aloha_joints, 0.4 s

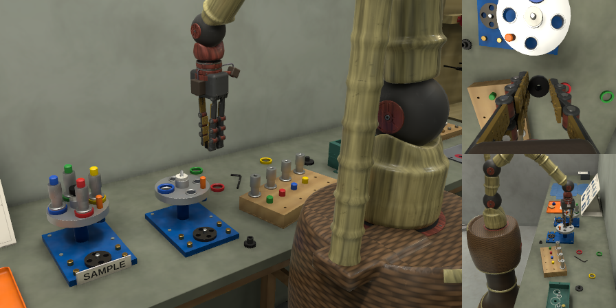R joints -8 8 34 97 -1 42 -91, 547 67 201, 0 -1 -100, 99 16 0, 29. Torso joints 268. Base. Camera -416 675 618, 76 -53 -37, -57 -82 1
[-0.134, 0.134, 0.590, 1.685, -0.020, 0.729, -1.584, 0.22, 0.268, 0.000, 0.000, 0.000]

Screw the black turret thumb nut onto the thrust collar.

[-0.289, 0.136, 0.592, 1.686, -0.003, 0.723, -1.757, 0.00, 0.268, 0.000, 0.000, 0.000]
